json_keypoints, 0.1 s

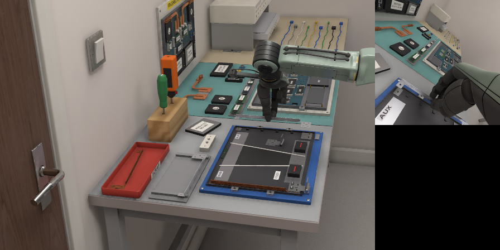R 455 -293 55, -2 -4 -100, -44 -90 4, 0, tips 20 47 148, 31 63 150, 8 64 150, -13 51 67. Base. Camera 883 1237 753, -11 -90 -42, -99 14 -5
{"arm": {"points": [457.3, -288.2, 174.9, 459.0, -283.7, 54.6, 450.2, -301.6, 55.5], "thumb": [19.6, 47.1, 148.1], "index": [31.2, 62.6, 149.9], "middle": [7.6, 63.8, 149.7], "ring": [-13.4, 51.2, 67.2]}, "base": [0.0, 0.0, 0.000]}

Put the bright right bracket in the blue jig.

{"arm": {"points": [455.0, -289.1, 161.8, 456.6, -285.0, 41.5, 447.6, -303.2, 42.4], "thumb": [21.4, 57.9, 144.3], "index": [29.8, 57.4, 147.9], "middle": [8.0, 59.8, 147.4], "ring": [-13.4, 51.3, 67.1]}, "base": [-0.2, 0.0, 0.000]}
